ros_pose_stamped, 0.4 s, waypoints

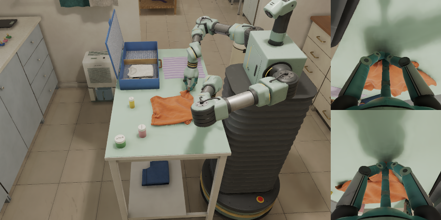R 376 -222 869, 7 11 -99, -71 70 2, 0, tips 0 -8 148, 7 6 149, -5 1 147. L 322 33 868, 7 -10 -99, 26 96 -8, 0, tips 0 3 147, 7 -5 149, -7 -5 148. Base. Camera 573 1094 1855, -3 -75 -66, -100 4 -1
right_pose: {position: {x: 0.3765, y: -0.2217, z: 0.8690}, orientation: {x: -0.386, y: 0.920, z: 0.036, w: 0.053}}
right_gripper: {position: 0.0000}
right_thumb: {thumb_x: 0.0000, thumb_y: -0.0079, thumb_z: 0.1480}
right_index: {index_x: 0.0065, index_y: 0.0058, index_z: 0.1491}
right_middle: {middle_x: -0.0052, middle_y: 0.0014, middle_z: 0.1467}
left_pose: {position: {x: 0.3225, y: 0.0325, z: 0.8683}, orientation: {x: 0.131, y: 0.989, z: -0.046, w: 0.041}}
left_gripper: {position: 0.0000}
left_thumb: {thumb_x: 0.0000, thumb_y: 0.0030, thumb_z: 0.1474}
left_index: {index_x: 0.0071, index_y: -0.0051, index_z: 0.1488}
left_middle: {middle_x: -0.0074, middle_y: -0.0048, middle_z: 0.1485}
base: {forward: 0.0000, left: 0.0000, turn_left: 0.000}

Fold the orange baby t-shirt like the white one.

right_pose: {position: {x: 0.3767, y: -0.2221, z: 0.8690}, orientation: {x: -0.385, y: 0.921, z: 0.035, w: 0.053}}
right_thumb: {thumb_x: 0.0000, thumb_y: 0.0031, thumb_z: 0.1425}
right_index: {index_x: -0.0083, index_y: -0.0047, index_z: 0.1396}
right_middle: {middle_x: 0.0063, middle_y: -0.0034, middle_z: 0.1400}
left_pose: {position: {x: 0.3227, y: 0.0325, z: 0.8683}, orientation: {x: 0.131, y: 0.989, z: -0.046, w: 0.041}}
left_gripper: {position: 0.0276}
left_thumb: {thumb_x: 0.0000, thumb_y: 0.0284, thumb_z: 0.1484}
left_index: {index_x: 0.0232, index_y: -0.0140, index_z: 0.1469}
left_middle: {middle_x: -0.0235, middle_y: -0.0138, middle_z: 0.1465}
base: {forward: -0.0002, left: -0.0002, turn_left: 0.000}
